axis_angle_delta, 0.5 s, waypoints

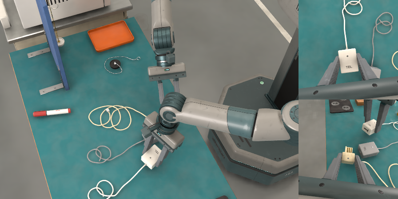R 657 112 57, 16 70 -70, 96 -28 -7, 39. L 787 248 51, 25 3 -97, 39 -92 7, 49. Camera 1038 789 1254, -23 -52 -82, -92 39 1

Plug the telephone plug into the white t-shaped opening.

right position: 1.0 1.1 3.7; rotation: 0.44 0.79 -0.43 23.1; gripper: 2.9
left position: 1.2 -0.2 4.1; rotation: -0.95 -0.12 0.29 22.9; gripper: 3.9
